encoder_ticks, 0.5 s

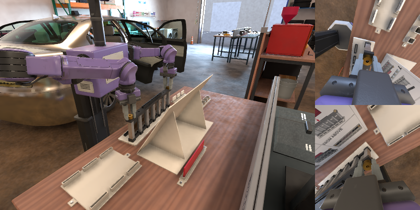R joints 152 69 33 137 -47 -94 121, 357 -254 150, 0 0 -100, -61 -80 0, 24. L joints 84 51 102 123 -47 -122 -161, 406 150 151, 0 0 -100, 100 -8 0, 26. Torso joints 790. Base. Camera 711 -830 537, -32 83 -45, 93 36 -1
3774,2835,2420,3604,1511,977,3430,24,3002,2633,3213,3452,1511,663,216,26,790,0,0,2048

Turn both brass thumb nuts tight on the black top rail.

3816,2817,2378,3606,1512,1006,3636,0,3007,2633,3208,3454,1508,664,238,37,790,0,0,2048
